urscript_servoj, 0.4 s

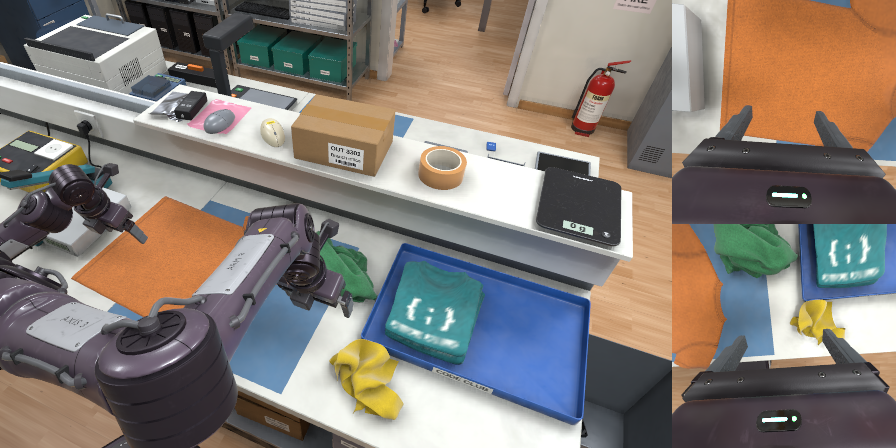R joints 19 113 -34 118 -52 7 113, 401 -465 245, 29 0 -96, 0 -100 0, 110. L joints 5 10 -33 118 10 -103 24, 447 76 163, 29 0 -96, 0 -100 0, 90. Torso joints 871. Base. Camera -49 -706 975, 64 29 -72, 40 -92 -1
servoj([0.3302, 1.9733, -0.5963, 2.0615, -0.9048, 0.1175, 1.9710]) # right
rq_move(0) # right
servoj([0.0931, 0.1804, -0.5708, 2.0652, 0.1748, -1.7961, 0.4236]) # left
rq_move(46) # left
set_torso([0.871])
set_base([0.000, 0.000, 0.0000])

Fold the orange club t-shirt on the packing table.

servoj([0.4337, 2.0058, -0.7537, 2.1602, -0.6631, -0.0181, 1.9908]) # right
servoj([-0.0937, 0.2925, -0.3951, 2.2710, 0.1856, -1.6208, 0.2999]) # left
rq_move(65) # left
set_base([0.000, 0.000, 0.0001])
